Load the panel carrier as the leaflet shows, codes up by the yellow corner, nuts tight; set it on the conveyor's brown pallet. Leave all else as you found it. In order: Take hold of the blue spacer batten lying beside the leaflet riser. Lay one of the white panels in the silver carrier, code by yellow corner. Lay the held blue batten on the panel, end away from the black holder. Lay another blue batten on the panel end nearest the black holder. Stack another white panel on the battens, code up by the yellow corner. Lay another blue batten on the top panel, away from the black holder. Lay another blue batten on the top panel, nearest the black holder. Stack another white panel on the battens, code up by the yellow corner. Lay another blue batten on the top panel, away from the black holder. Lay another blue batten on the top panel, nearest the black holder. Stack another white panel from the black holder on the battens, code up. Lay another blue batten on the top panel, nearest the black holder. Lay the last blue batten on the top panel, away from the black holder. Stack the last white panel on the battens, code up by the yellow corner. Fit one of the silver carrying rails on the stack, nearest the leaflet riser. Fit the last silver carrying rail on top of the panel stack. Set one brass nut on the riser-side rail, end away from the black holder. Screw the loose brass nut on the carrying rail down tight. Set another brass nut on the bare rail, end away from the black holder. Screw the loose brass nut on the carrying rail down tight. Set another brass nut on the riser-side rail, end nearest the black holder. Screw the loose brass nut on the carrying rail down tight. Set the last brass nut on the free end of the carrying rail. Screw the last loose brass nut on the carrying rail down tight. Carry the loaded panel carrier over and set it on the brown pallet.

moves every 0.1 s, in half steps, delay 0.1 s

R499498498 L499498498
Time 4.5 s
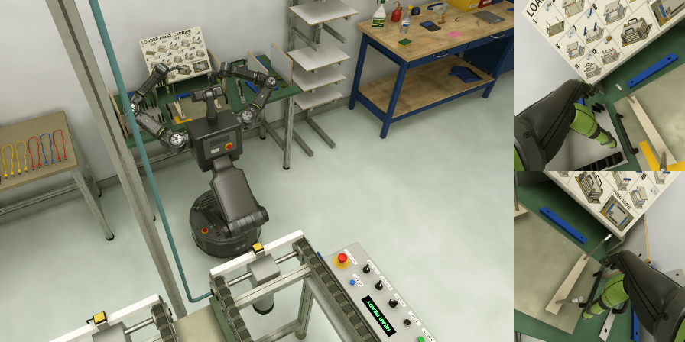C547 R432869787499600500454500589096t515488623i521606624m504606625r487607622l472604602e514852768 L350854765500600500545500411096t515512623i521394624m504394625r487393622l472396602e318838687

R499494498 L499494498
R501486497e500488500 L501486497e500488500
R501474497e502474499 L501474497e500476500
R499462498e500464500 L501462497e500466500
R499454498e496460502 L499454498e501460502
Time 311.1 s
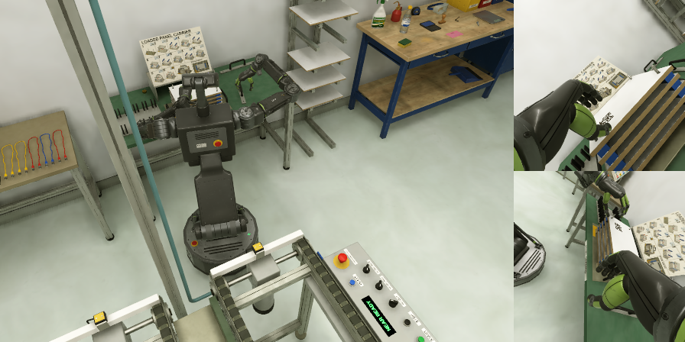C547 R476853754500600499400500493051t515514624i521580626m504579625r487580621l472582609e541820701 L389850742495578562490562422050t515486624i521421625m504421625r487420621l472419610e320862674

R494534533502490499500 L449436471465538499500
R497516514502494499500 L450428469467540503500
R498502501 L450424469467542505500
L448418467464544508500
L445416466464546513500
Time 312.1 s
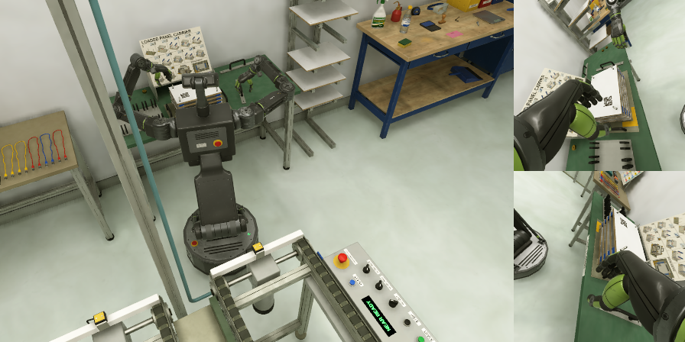C547 R475859761500600500401500487051t515514624i521580626m504579625r487580621l472582609e537822704 L359816720504600505426506433050t515485624i521421625m504421625r487420621l472419610e304826667

L442530411493512505500e457502401
L451532423494510502500
L461528438496508502500
L478518463497504503500
L495504487
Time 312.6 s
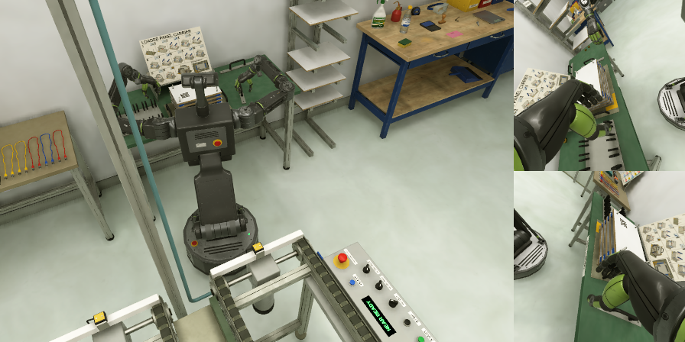C547 R475859760500600500401500487051t515514624i521580626m504579625r487580621l472582609e537821704 L346823700501600501419501441050t515485624i521421625m504421625r487420621l472419610e295828644

L501500497498500501500
hold
hold
B506500500
B517500500
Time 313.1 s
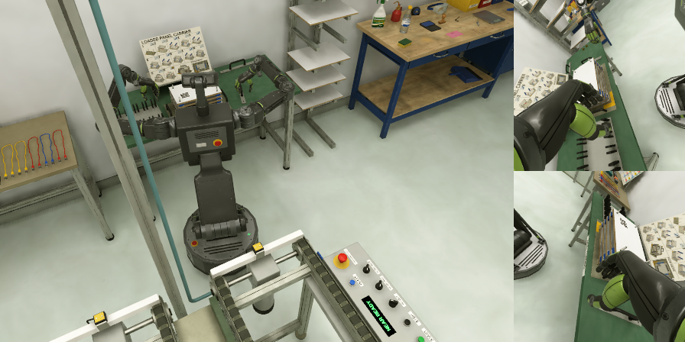C547 R475859760500600500401500487051t515514624i521580626m504579625r487580621l472582609e537821705 L346823699500600500419500441050t515485624i521421625m504421625r487420621l472419610e295828645

B529499499
B540499499
B547499499
B550499499
B549499499
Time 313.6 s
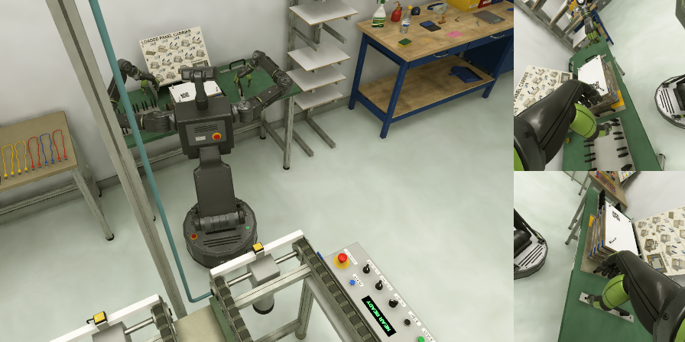C547 R472859780500600500401500487051t515514624i521580626m504579625r487580621l472582609e534821726 L343824719500600500419500442050t515485624i521421625m504421625r487420621l472419610e292828666

B544499499
B536499499
B525499499
B512500500
hold
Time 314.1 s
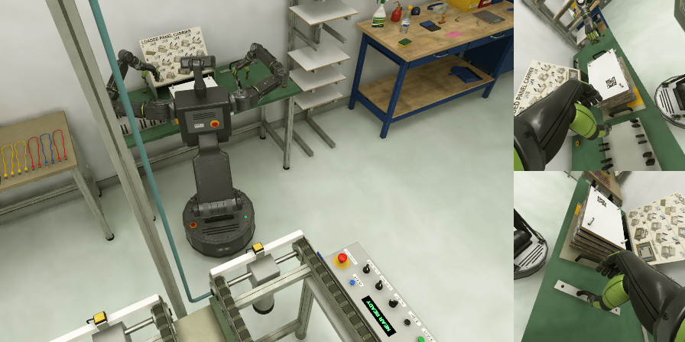C547 R469859799500600500401500487051t515514624i521580626m504579625r487580621l472582609e532821742 L340824739500600500419500442050t515485624i521421625m504421625r487420621l472419610e289827683

hold
hold
hold
hold
hold
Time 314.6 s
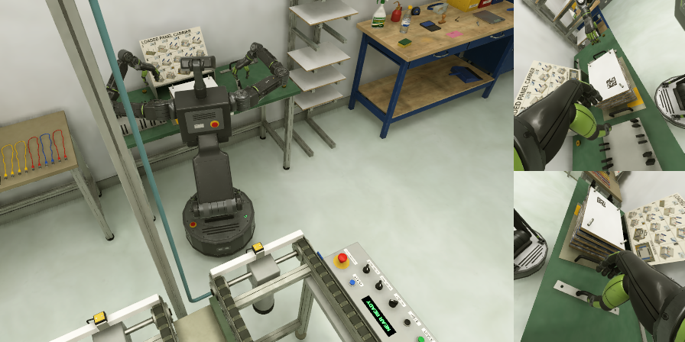C547 R469858798500600500401500487051t515514624i521580626m504579625r487580621l472582609e531821742 L340823738500600500419500442050t515485624i521421625m504421625r487420621l472419610e289828683

hold
hold
R496510512500494500500 L500498496
R491526532500488500500
R491542547500486500500
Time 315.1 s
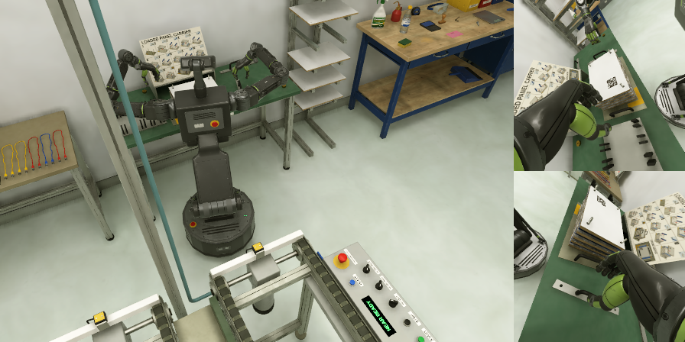C547 R469860801500600500401500484051t515514624i521580626m504579625r487580621l472582609e528822746 L340823738500600500419500442050t515485624i521421625m504421625r487420621l472419610e289828683

R493552552500484500500
R493556551502482499500
R494554544502484499500
R498546531502490499500
R499540518502494499500
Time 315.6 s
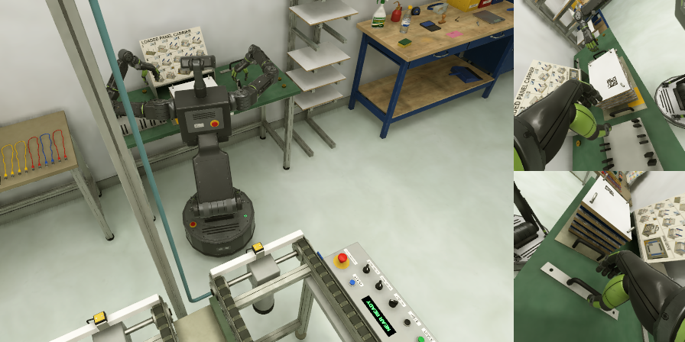C547 R466875814499600500405499470051t515514624i521580626m504579625r487580621l472582609e513828756 L340824739500600500419500442050t515485624i521421625m504421625r487420621l472419610e289828683

R500524506
hold
R502498499500500500500
hold
hold
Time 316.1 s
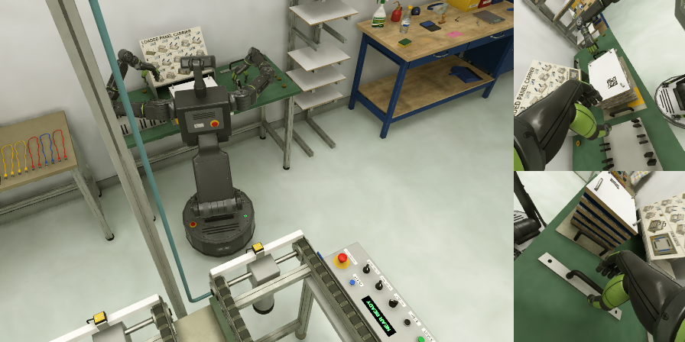C547 R466879816500600500405500468051t515514624i521580626m504579625r487580621l472582609e511829757 L340823738500600500419500442050t515485624i521421625m504421625r487420621l472419610e289828683

R497520497500498500500t500506500i500494500m500495501r500494500l500494500
R493542499500496500500t500504500i500498500m500500501l500495500e482516509
R496548500t501519497i499490498m500496499r500494500l500495500e482516509
R500538500500498500500t500504500i500494500m500494500r500495500l500494500
R501522497t500503500m500495500r500495500
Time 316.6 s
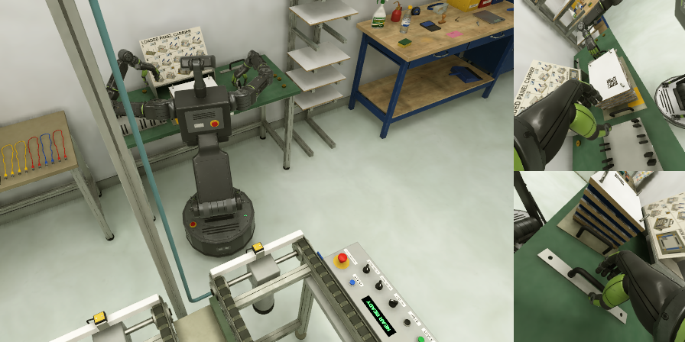C547 R465888817500600499406500466034t516525623i521572625m504576625r487573621l472576609e508833758 L339824738500600500419500442050t515485624i521421625m504421625r487420621l472419610e289828683

R501504497500500500500t499499501i500497500m500496500
Rt500506499i500496499
Rt502522494i499488497m500494498
Rt500502500i500499500m500499500r500496500l500496500
Rt499497502i500500501m500497501l500495500
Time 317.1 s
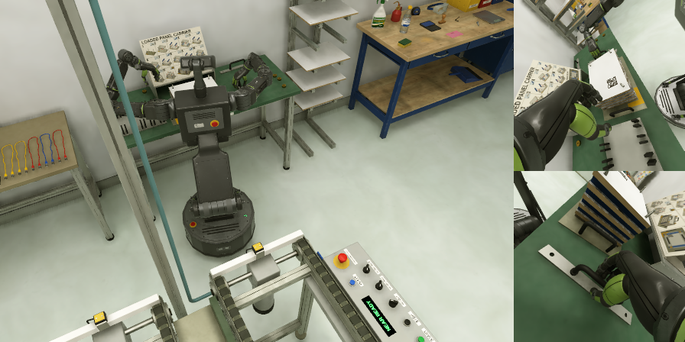C547 R465889817500600499406499466014t516537621i521563624m504568624r488569621l472571609e508833758 L340823738500600500419500442050t515485624i521421625m504421625r487420621l472419610e289828683

Rt499494503i501501502m500497501r500495500l500495500
Rt500500501m500496500r500495500l500495500
Rt500504500i500495500m500495500r500495500l500495500
Rt500504500i500494500m500495500r500495500l500495500
Rt500504500i500494500m500495500r500495500l500495500
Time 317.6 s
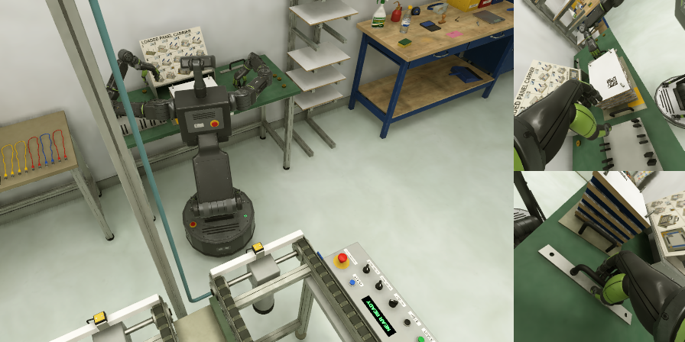C547 R465889817500600499406500466015t515533624i521562626m504563625r488561621l472563609e508833758 L340824738500600500419500442050t515485624i521421625m504421625r487420621l472419610e289828683

Rt500504500i500494500m500495500r500495500l500495500
Rt500504500i500494500m500495500r500495500l500495500
Rt500504500i500494500m500495500r500495500l500495500
Rt500504500i500495499m500495500r500495500l500496500
Rt500501500i500498499m500495500
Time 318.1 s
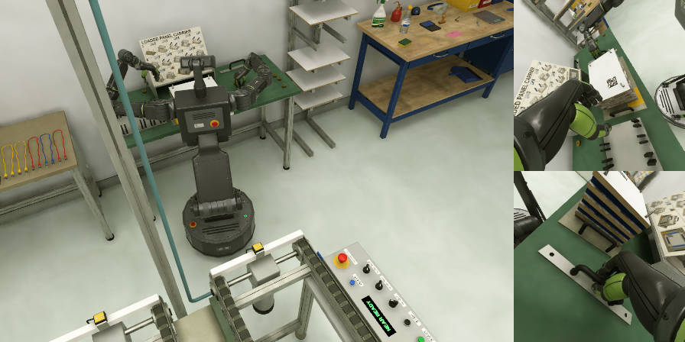C547 R465889817500600499406499466002t515538624i521554626m504556625r487553622l472555609e508833758 L339824738500600500419500442050t515485624i521421625m504421625r487420621l472419610e289828683

R501498497t500506498i499495498m500499499r500495500l500495500
Rt502518493i499489496m500497498
Rt503529486i498483493m500495496
Rt504531484i498481492m500494497l502498499
Ri497481491l502497499
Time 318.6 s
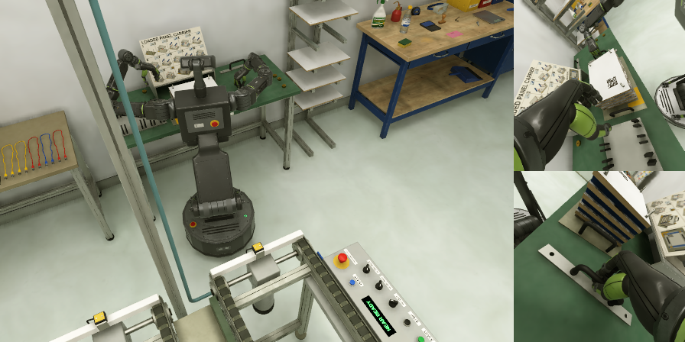C547 R465889817500600499406500466000t516542623i522552626m504549622r487548622l472551610e508833758 L340824738500600500419500442050t515485624i521421625m504421625r487420621l472419610e289828683

Rt503528486i497480491
hold
hold
R497470497500502500500
R492442497500504500500
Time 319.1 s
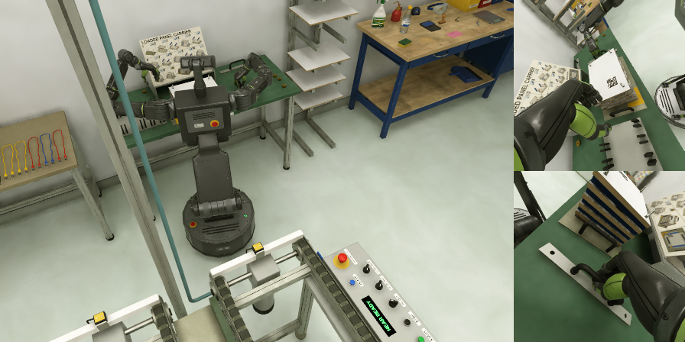C547 R465889816500600499406500466000t516542623i521552626m504548622r487548622l472551610e509833758 L340824738500600500419500442050t515485624i521421625m504421625r487420621l472419610e289828683

R482424492500508500500
R471418488500514500500
R462412486501518502500e517458495
R453408485501522502500
R450406484500524500500t502527486l503496498
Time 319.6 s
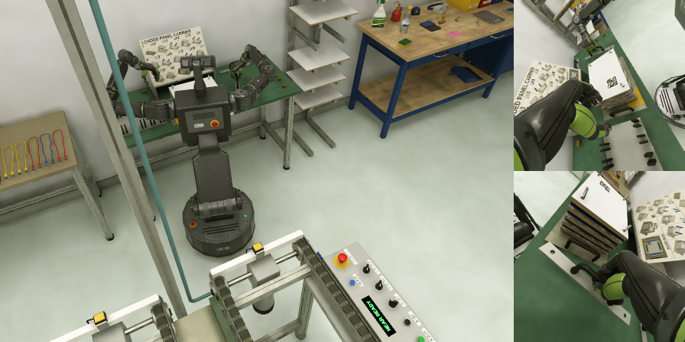C547 R458868814500600499403500478000t516542623i521552626m504548622r487548622l472551610e513823756 L340824738500600500419500442050t515485624i521421625m504421625r487420621l472419610e289828683

R450404484501524502500
R453404485501522502500
R452406483499522503500
R447408481499524503500i498479490l502498499e487454501
R442414481500528500500e483448501
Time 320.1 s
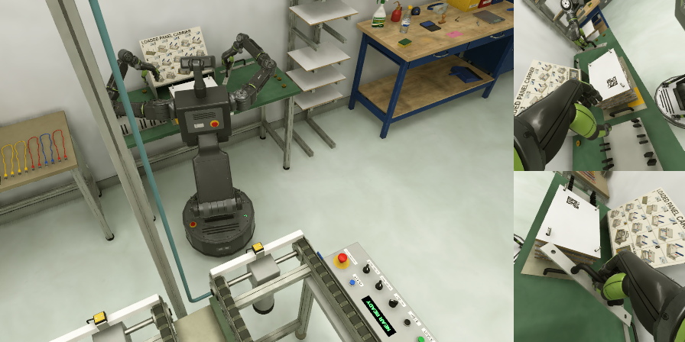C547 R444843810499600499400499500000t516542623i521552626m504548622r487548622l472550609e512812756 L340824738500600500419500442050t515485624i521421625m504421625r487420621l472419610e289828683

R428434478500534500500e479454502
R413458473501540502500e477464503
R403478469501544502500e470464506
R402492467500546500500e462464507
R402500467501546502500t502526487e452462509
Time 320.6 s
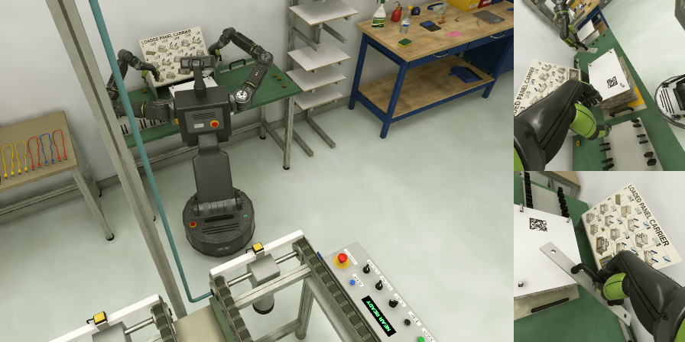C547 R422831803500600500406500535000t516543623i520552626m504548622r487548622l472551609e505800757 L339823738500600500419500442050t515485624i521421625m504421625r487420621l472419610e289828683

R400506468499546503500e440458507
R402512467499546503500
R405516468501546502500
R407522469500544500500
R414526470498542501500
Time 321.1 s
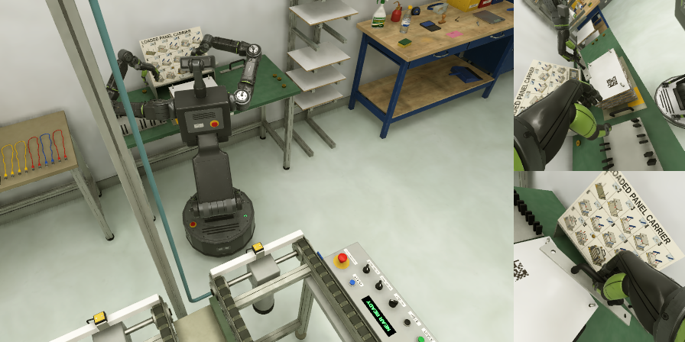C547 R395835795500600500430500571000t515543623i520552626m504548622r487548622l472551609e484790759 L339824738500600500419500442050t515485624i521421625m504421625r487420621l472419610e289828683

R439534478501530502500e428486499
R464536487501518502500e452496500
R486522493501510502500
hold
R504498498500500500500
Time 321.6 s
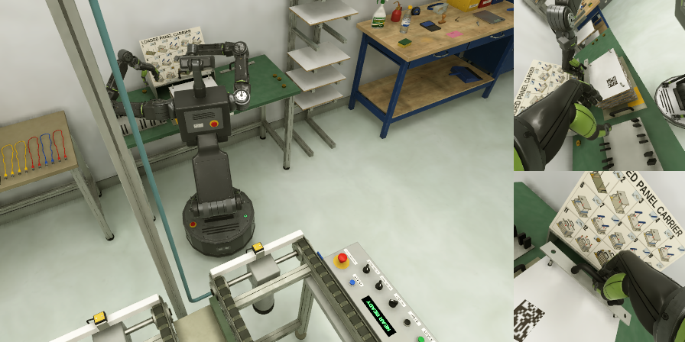C547 R382843792500600500446500584000t515543623i520552626m504548622r487548622l472551609e473789759 L339824738500600500419500442050t515485624i521421625m504421625r487420621l472419610e289828683

hold
Rt501525488i499480491l502497499
R503498497
R507506497503496497500
R512514497503494492500
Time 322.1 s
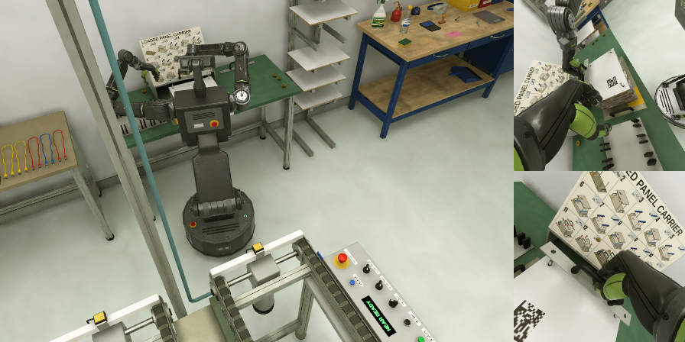C547 R382843791500600500445500584000t515542623i520552626m504548622r487548622l472551609e473789759 L339824738500600500419500442050t515485624i521421625m504421625r487420621l472419610e289828683

R509510496
R503502497
hold
hold
R504498498
R504500498
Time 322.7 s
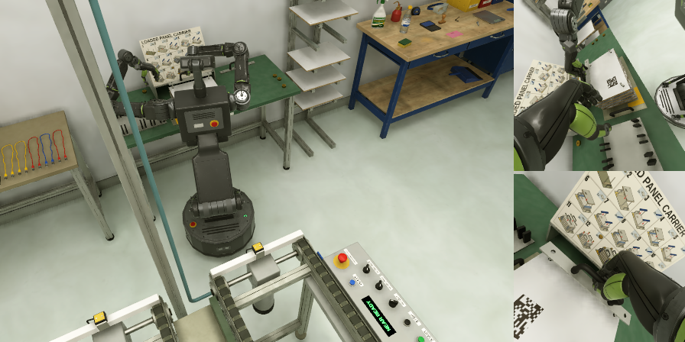C547 R384846791503600501443501582000t515542623i521552626m504548622r487548622l472551609e473789759 L339824738500600500419500442050t515485624i521421625m504421625r487420621l472419610e289828683

R504502498
R504502498500502500500
R504504498
R501506497
R501508497
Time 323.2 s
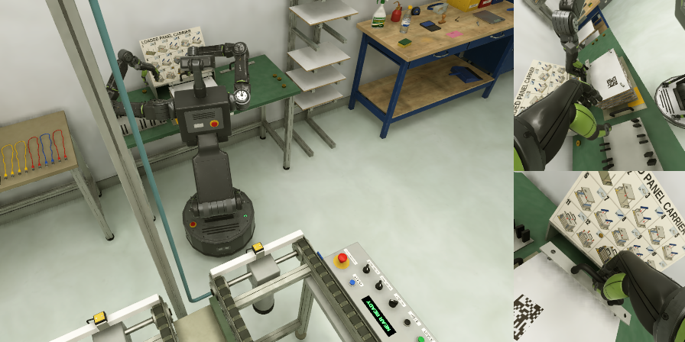C547 R384847791503600501444501583000t515542623i521552626m504548622r487548622l472551609e473790759 L339824738500600500419500442050t515485624i521421625m504421625r487420621l472419610e289828683

R503508497
R504504498
Rt500524488l502496498
hold
hold
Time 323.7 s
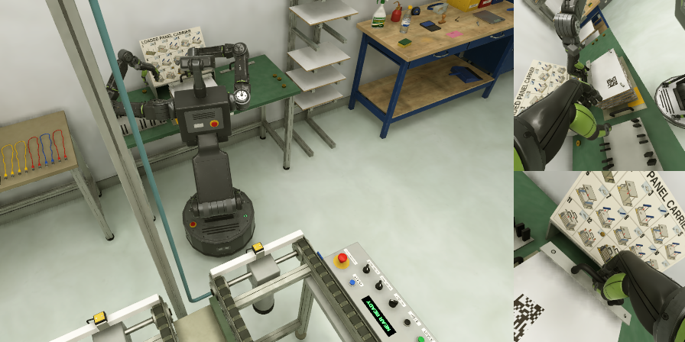C547 R384849791503600501444501583000t515542623i520552626m504548622r487548622l471550609e473791760 L339824738500600500419500442050t515485624i521421625m504421625r487420621l472419610e289828683

hold
hold
R506496498
hold
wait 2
R502500499
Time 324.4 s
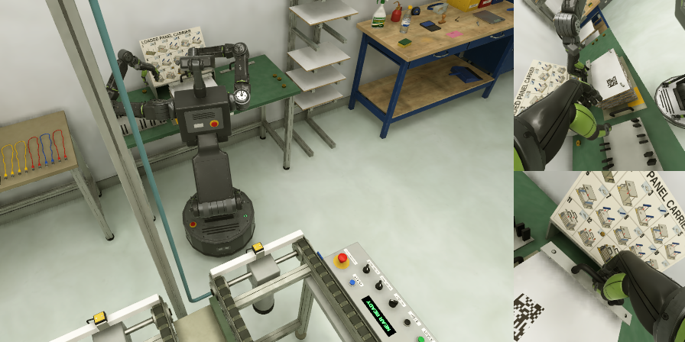C547 R384849791503600501444501583000t515542623i520552626m504548622r487548622l471550609e473791760 L339824738500600500419500442050t515485624i521421625m504421625r487420621l472419610e289828683

R502506499
R501514497
R501518497
R501520497
R503518497
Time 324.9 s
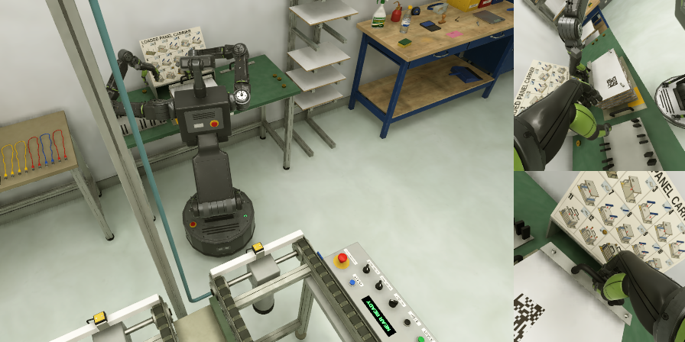C547 R384853792504600501444501583000t515542623i520552626m504548622r487548622l471550609e472793761 L339824738500600500419500442050t515485624i521421625m504421625r487420621l472419610e289828683

R503510497
Rt500524489l503497499
Rt500523490m501498499
hold
R502498499t500518492i499485493l502498499
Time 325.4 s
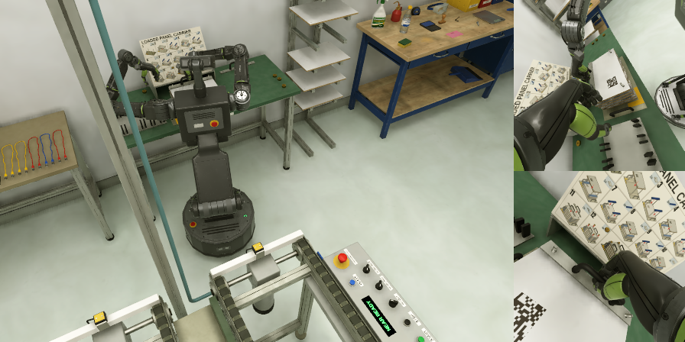C547 R384855791503600501444501583000t514543623i520551626m505548622r487548622l472550609e472794761 L339824738500600500419500442050t515485624i521421625m504421625r487420621l472419610e289828683

Rt500506498i500495498m500499500l500499500
Rt500499500i500501500m499501500r500501500l500501500
Rt500497500i500503500m499503500r500504500l500502500
Rt499495500i500504500m499506500r500506500l501504500
Rt500481500i500515499m499516502r499522500l500526500
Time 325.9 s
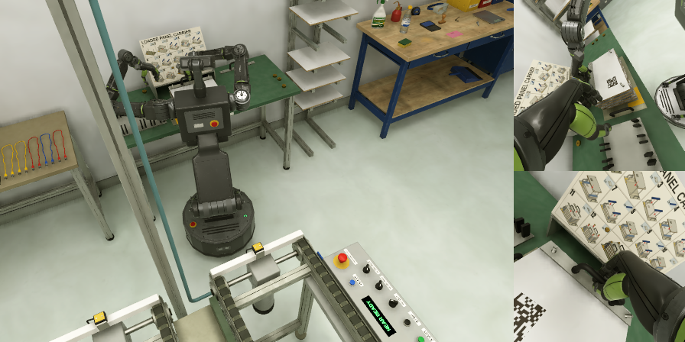C547 R384855792503600501444501583000t515540623i521554626m504551622r487551622l472552609e472794761 L339824738500600500419500442050t515485624i521421625m504421625r487420621l472419610e289828683

Rt500474501i500524500m500526503r499528501l501530500
Rt500479501i500522500r500522500l500522500
Rm501514501r501512499l501510499
Rt500497500
Rm500503500
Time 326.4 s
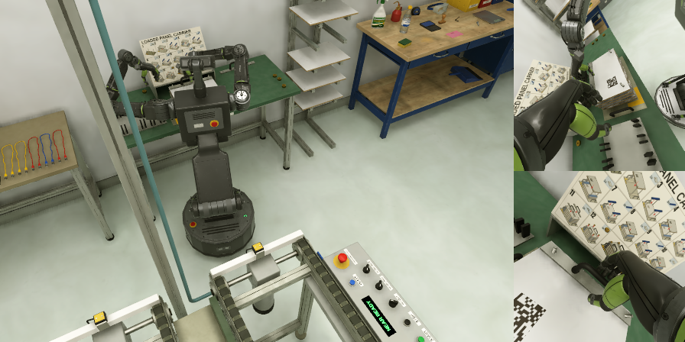C547 R384855792503600501444501583049t514515624i521579626m504578625r487579621l472582609e472794761 L339824738500600500419500442050t515485624i521421625m504421625r487420621l472419610e289828683

hold
R503494497
R504476498e500484494
R504452498
R504436498
R509428501
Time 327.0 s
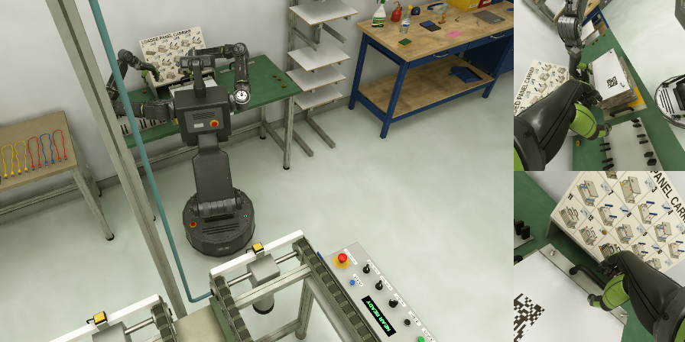C547 R384848791503600501444501583050t515515624i521580626m504579625r488580621l472582609e473789759 L339824738500600500419500442050t515485624i521421625m504421625r487420621l472419610e289828683

R535436507
R566452514500502500500
R590484519e574496491
R602510521500504500500e582506490
R602522523500504500500e585520491
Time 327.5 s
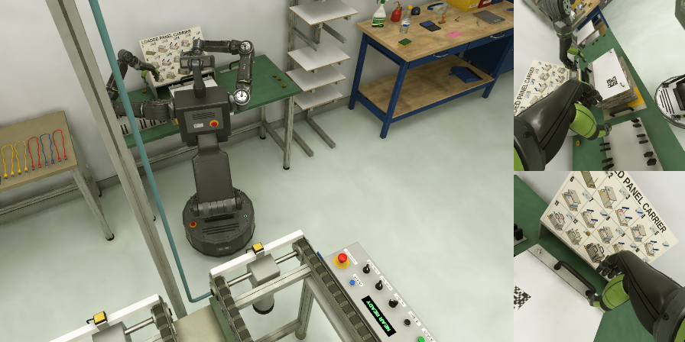C547 R399837795503600501445501584050t515515624i521580626m504579625r488580621l472582609e489787756 L339824738500600500419500442050t515485624i521421625m504421625r487420621l472419610e289828683

R598522522e582524488
R586518519500502500500e570522486
R573516513e555518486
R542508507500502500500
R516500502
